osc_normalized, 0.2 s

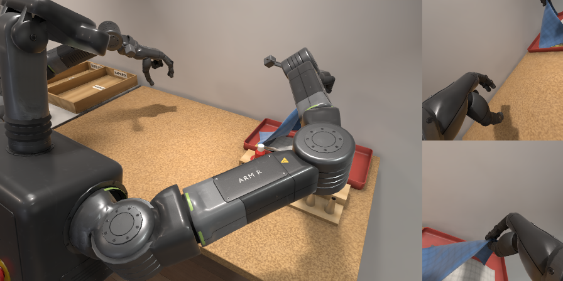R 763 -293 987, 33 -6 -94, 93 -16 34, 0, tips 13 39 123, 24 49 125, 6 54 125, -10 43 56, -22 42 51. L 653 219 968, 23 -11 -97, -87 41 -26, 60, tips 15 -9 124, 24 -84 126, 6 -84 125, -10 -40 66, -22 -39 60. Base. Camera -102 -462 1380, 71 43 -56, 54 -84 3

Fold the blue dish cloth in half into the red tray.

[0.010, -0.061, -0.027, 0.008, -0.008, 0.021, 1.00, 0.000, 0.000, 0.000, 0.000, 0.000, 0.000, 0.000, 0.000, 0.000, 0.000, 0.000, 0.000, 0.000, 0.000, 0.000, 0.000, 0.000, 0.000, 0.000, 0.000, 0.000, -0.25, 0.000, 0.000, 0.000, 0.000, 0.000, 0.000, 0.000, 0.000, 0.000, 0.000, 0.000, 0.000, 0.000, 0.000, 0.000, 0.000, 0.000, 0.000]
